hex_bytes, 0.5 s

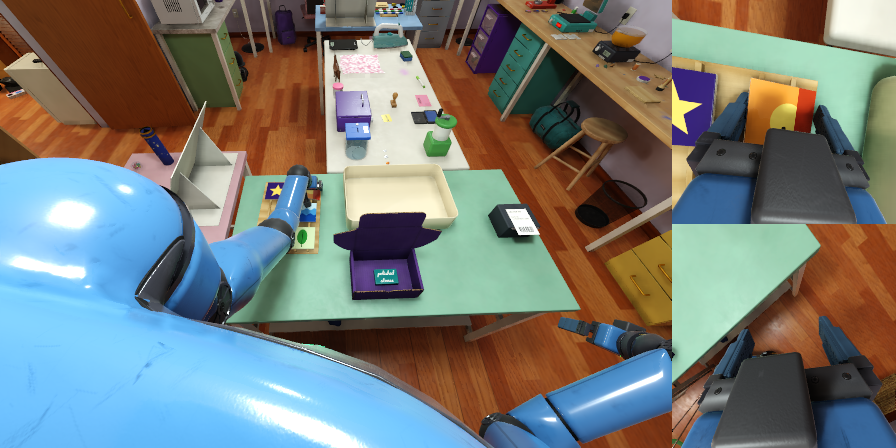R 620 663 119, 20 91 37, 88 0 -47, 94. L -116 811 733, 5 85 52, 100 -5 -3, 93. Base. Head 28 56. Camera 838, 0 83 56, 100 0 0

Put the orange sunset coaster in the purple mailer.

80080080080080080000087F80E7328008008001B4800800800800800
